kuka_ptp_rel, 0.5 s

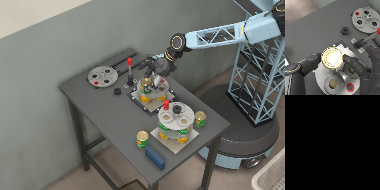R joints -65 81 -59 120 132 35 31, 708 87 126, 52 -19 -83, -35 -94 -1, 49, tips 0 -38 176, 30 95 176, 0 34 178, -30 95 176. Torso joints 704. Base. Camera 1225 1204 1324, -28 -63 -72, -91 41 0

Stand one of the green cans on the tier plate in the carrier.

PTP_REL {A1 -0.06, A2 -1.45, A3 -0.47, A4 0.54, A5 -1.32, A6 -0.33, A7 0.06}
GRIP(53.2)
SET_thumb({thumb_x 0.0, thumb_y -16.5, thumb_z 3.1})
SET_middle({middle_x 0.0, middle_y 24.2, middle_z 5.3})
